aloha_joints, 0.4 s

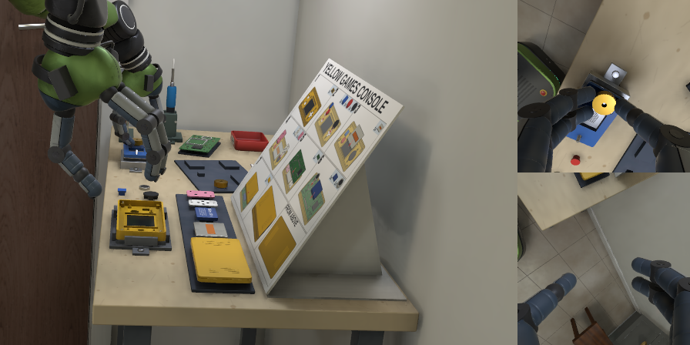R joints -12 -5 105 9 -112 13, 455 -122 189, 44 10 -89, 90 -3 44, 59, tips 0 -38 145, 12 38 147, -12 38 147. L joints 77 1 73 29 -44 133, 213 622 46, 0 -2 -100, 70 71 -2, 20, tips 0 20 146, 12 -17 147, -12 -18 147. Torso joints 832. Base. Camera 761 -966 443, -17 95 -26, 97 20 9
[1.340, 0.025, 1.271, 0.506, -0.764, 2.327, 0.16, 0.000, 0.020, 0.146, 0.012, -0.017, 0.147, -0.012, -0.018, 0.147, -0.216, -0.089, 1.836, 0.158, -1.962, 0.234, 0.47, 0.000, -0.038, 0.145, 0.012, 0.038, 0.147, -0.012, 0.038, 0.147, 0.832, 0.000, 0.000, 0.000]

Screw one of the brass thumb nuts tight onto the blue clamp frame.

[1.296, -0.003, 1.301, 0.275, -0.634, 2.718, 0.00, 0.000, 0.000, 0.137, 0.012, -0.003, 0.141, -0.012, -0.004, 0.141, -0.216, -0.091, 1.839, 0.158, -1.963, 0.233, 0.47, 0.000, -0.039, 0.145, 0.012, 0.039, 0.146, -0.012, 0.039, 0.146, 0.832, 0.000, 0.000, 0.000]
